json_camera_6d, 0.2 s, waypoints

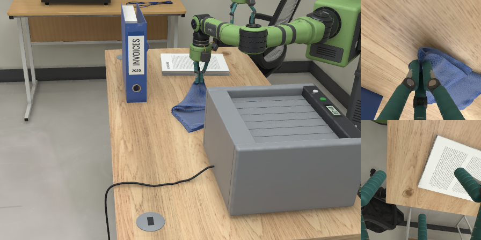R 252 -426 2069, -4 88 48, -58 37 -72, 102. L 73 -160 1875, -3 88 48, 98 12 -16, 7. Camera 839, 4 -88 -48
{"right": {"position": [0.252, -0.426, 2.069], "rotation": [0.811, 0.307, -0.498, -0.584, 0.373, -0.721], "gripper": 0.102}, "left": {"position": [0.073, -0.160, 1.875], "rotation": [0.195, -0.467, 0.863, 0.980, 0.121, -0.157], "gripper": 0.007}}

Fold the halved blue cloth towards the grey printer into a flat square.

{"right": {"position": [0.252, -0.427, 2.069], "rotation": [0.811, 0.307, -0.498, -0.584, 0.373, -0.721], "gripper": 0.102}, "left": {"position": [0.064, -0.141, 1.908], "rotation": [0.147, -0.470, 0.870, 0.988, 0.103, -0.111], "gripper": 0.006}}
